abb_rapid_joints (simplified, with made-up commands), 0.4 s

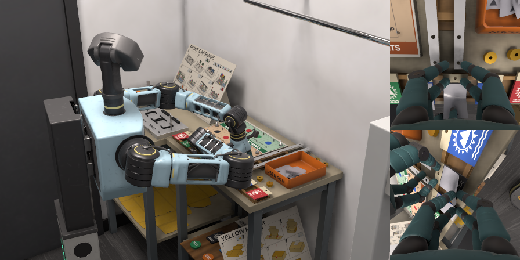R joints 80 14 -98 108 45 -67 -111, 446 98 34, 47 33 -82, -68 -46 -57, 0, tips 18 -6 133, 19 9 133, -19 7 133, -19 -5 133. L joints 80 27 -88 86 -108 83 -21, 544 99 24, 17 3 -99, 17 -99 0, 19, tips 19 18 131, 19 -18 131, -19 -18 131, -19 18 131. Torso joints 683. Base. Camera -222 -1435 1018, 32 84 -44, 93 -36 -2
T_ROB_R: MoveAbsJ [80.4,14.3,-98.3,107.8,44.9,-67.4,-110.7], v10, fine, tool0;
T_ROB_R: g_MoveTo 0.0;
T_ROB_R: Set_thumb [18.2,-5.7,133.1];
T_ROB_R: Set_index [18.6,9.4,133.0];
T_ROB_R: Set_middle [-18.6,7.5,132.8];
T_ROB_R: Set_ring [-18.6,-4.8,133.2];
T_ROB_L: MoveAbsJ [79.8,27.1,-87.9,85.5,-108.3,83.2,-20.9], v10, fine, tool0;
T_ROB_L: g_MoveTo 19.3;
T_ROB_L: Set_thumb [18.6,17.6,131.2];
T_ROB_L: Set_index [18.6,-17.9,130.9];
T_ROB_L: Set_middle [-18.6,-18.1,131.1];
T_ROB_L: Set_ring [-18.6,18.4,131.0];
Set_torso [682.5];
Set_base [0.0,0.0,0.0];

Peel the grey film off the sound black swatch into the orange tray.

T_ROB_R: MoveAbsJ [84.0,16.5,-94.8,111.5,49.7,-70.5,-111.8], v80, fine, tool0;
T_ROB_R: g_MoveTo 0.5;
T_ROB_R: Set_thumb [18.2,27.7,109.0];
T_ROB_R: Set_index [18.6,-33.6,96.9];
T_ROB_R: Set_middle [-18.6,-35.0,96.5];
T_ROB_R: Set_ring [-18.6,38.8,94.0];
T_ROB_L: MoveAbsJ [79.9,27.4,-87.8,86.0,-108.3,83.3,-20.8], v10, fine, tool0;
T_ROB_L: g_MoveTo 19.0;
T_ROB_L: Set_thumb [18.6,17.8,131.2];
T_ROB_L: Set_index [18.6,-17.6,131.0];
T_ROB_L: Set_middle [-18.6,-15.5,131.1];
T_ROB_L: Set_ring [-18.6,17.4,131.0];
Set_base [0.0,0.1,0.0];
